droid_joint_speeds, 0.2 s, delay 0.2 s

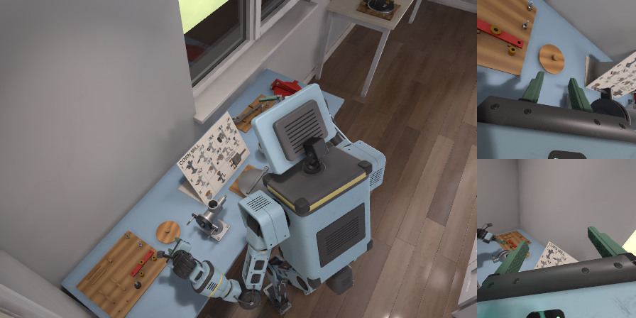R joints 98 16 -29 131 -120 75 10, 391 21 553, 46 89 -7, 82 -39 41, 110. L joints -3 21 75 128 -104 90 4, 258 567 161, 78 -5 -63, 32 -83 46, 46. Torso joints 441. Base. Camera -404 634 1561, 52 -32 -80, -54 -84 -1

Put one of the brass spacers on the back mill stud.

[0.00, 0.00, 0.00, 0.00, 0.00, 0.00, 0.00, 0.00, -0.03, 0.14, -0.34, -0.26, -0.61, -0.34, -0.40, 0.59, 0.000, 0.000, 0.000, 0.00]
